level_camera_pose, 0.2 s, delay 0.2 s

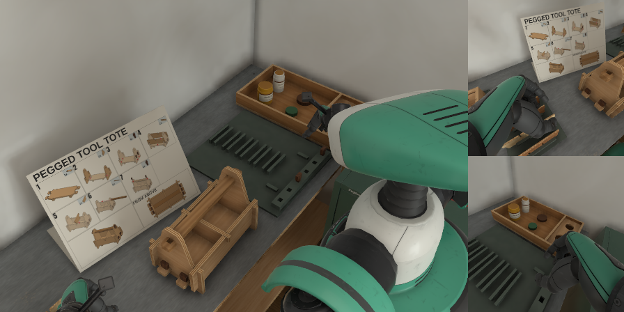R 227 963 1099, -42 89 20, 40 -2 91, 20, tips 15 23 124, 15 71 126, 6 43 74, -10 40 66, -21 39 60. L -269 937 517, 38 86 33, 65 0 -76, 20, tips 15 -22 124, 15 -71 125, 6 -44 74, -10 -40 66, -21 -39 60. Base. Camera 1131, 0 70 71, 100 0 0
R557741525458589520540498591020t500500500i500500500m500500500r500500500l500500500 L433734379538586533565500424020t500500500i500500500m500500500r500500500l500500500 B500500500

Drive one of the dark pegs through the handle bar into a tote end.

R572755533462588528558500581019i500499500m500500501 Lm500501500l501500499
